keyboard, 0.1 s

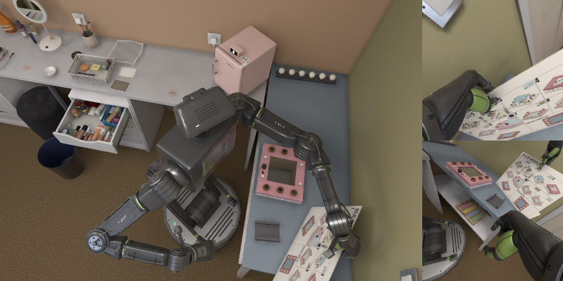R -26 1322 238, -2 96 27, 98 -3 18, 26, tips 15 18 124, 15 75 126, 6 43 74, -10 40 66, -21 39 59. L 481 1187 191, -9 99 6, -85 -10 51, 0, tips 14 -39 124, 23 -51 126, 7 -52 123, -10 -43 56, -22 -42 51. Base. Camera 1441, 0 87 49, 100 0 0

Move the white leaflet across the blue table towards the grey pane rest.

R> x1 L> d3 f1 s2
